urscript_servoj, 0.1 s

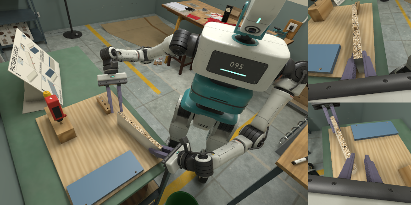R joints -36 38 58 122 -88 85 -46, 330 -425 136, 57 43 -70, 60 -80 -1, 30. L joints 36 -11 -37 66 -114 83 -72, 396 -208 45, -31 -76 -58, -93 38 0, 18. Torso joints 390. Base. Camera 814 -132 757, -69 -17 -70, -34 93 10
servoj([-0.6279, 0.6654, 1.0058, 2.1219, -1.5326, 1.4770, -0.8001]) # right
rq_move(195) # right
servoj([0.6257, -0.1894, -0.6447, 1.1443, -1.9957, 1.4441, -1.2541]) # left
rq_move(220) # left
set_torso([0.390])
set_base([0.000, 0.000, 0.0000])

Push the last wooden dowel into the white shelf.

servoj([-0.6623, 0.6271, 1.1111, 2.0580, -1.5430, 1.4941, -0.8174]) # right
servoj([0.6274, -0.1904, -0.6482, 1.1444, -2.0015, 1.4440, -1.2499]) # left
rq_move(255) # left
set_base([0.000, 0.000, -0.0002])
